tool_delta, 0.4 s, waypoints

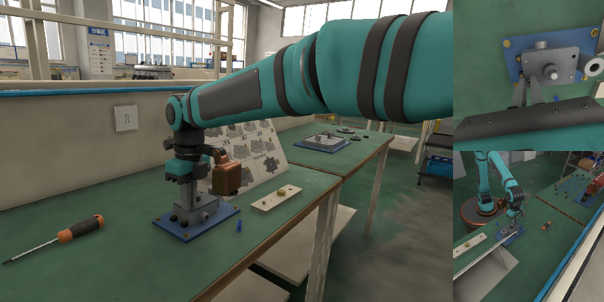R -80 319 614, 0 100 0, 55 0 84, 10. Camera 390, 1 28 96, 100 -4 0

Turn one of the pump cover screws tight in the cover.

R500501500500501409515
